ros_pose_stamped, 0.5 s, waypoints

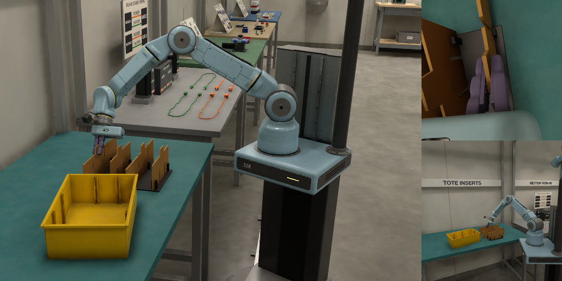R 542 -422 98, 53 26 -80, 44 -90 0, 3. Camera 1589 809 719, -76 -55 -34, -59 80 3
pose: {position: {x: 0.5419, y: -0.4224, z: 0.0984}, orientation: {x: -0.925, y: -0.215, z: -0.306, w: 0.072}}
gripper: {position: 0.0034}

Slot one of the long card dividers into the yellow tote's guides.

pose: {position: {x: 0.5499, y: -0.4155, z: 0.2060}, orientation: {x: -0.926, y: -0.209, z: -0.308, w: 0.066}}
gripper: {position: 0.0000}
